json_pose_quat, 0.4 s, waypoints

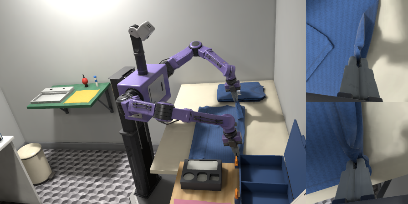R 636 -123 63, 20 5 -98, 95 23 21, 4. L 517 338 141, 17 3 -99, 97 19 17, 5. Base. Camera 969 -1332 1068, -49 74 -45, 86 47 -17
{"right": {"position": [0.636, -0.123, 0.063], "rotation": [0.063, 0.614, 0.782, 0.082], "gripper": 0.004}, "left": {"position": [0.517, 0.338, 0.141], "rotation": [0.055, 0.631, 0.771, 0.066], "gripper": 0.005}, "base": [0.000, 0.000, 0.000]}

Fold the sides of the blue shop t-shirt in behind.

{"right": {"position": [0.665, -0.116, 0.063], "rotation": [0.065, 0.611, 0.785, 0.086], "gripper": 0.006}, "left": {"position": [0.517, 0.339, 0.140], "gripper": 0.006}, "base": [-0.023, 0.000, -0.009]}
